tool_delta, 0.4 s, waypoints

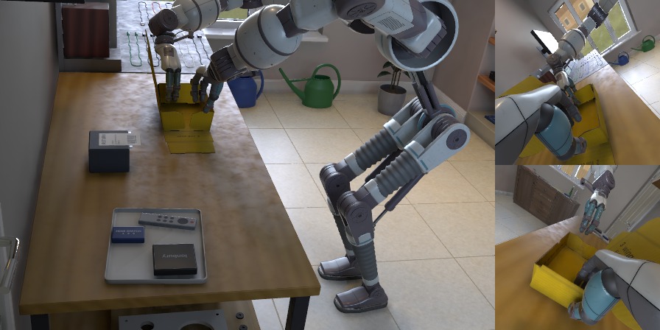R -189 828 1995, 2 100 -9, 21 -9 -97, 37, tips 21 31 153, 30 88 154, 6 89 154. L -68 760 1785, -17 97 19, 43 25 -87, 35, tips 21 -30 153, 30 -85 154, 6 -85 154. Base. Camera 1633, 4 48 88, 100 -9 0

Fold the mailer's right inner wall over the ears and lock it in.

R500500501500500500501t500499500i500500500m499500500 L491513496509519478511t500507500i500494500m500493500
